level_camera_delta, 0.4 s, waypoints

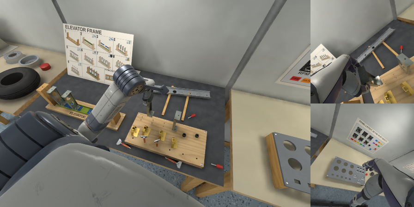R 580 143 -54, 0 100 0, 56 0 83, 96, tips 15 -12 123, 21 106 124, 4 106 125, -13 107 122, -28 104 102. L -29 466 391, 0 100 0, -31 0 -95, 28, tips 15 -17 124, 15 -75 125, 6 -45 63, -10 -43 56, -22 -42 51. Base. Camera 699, 0 79 62, 100 0 0

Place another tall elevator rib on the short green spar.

R500500500 L408456517500500500485t501482497i502518496m500500500r500499500l500500501 B500500500
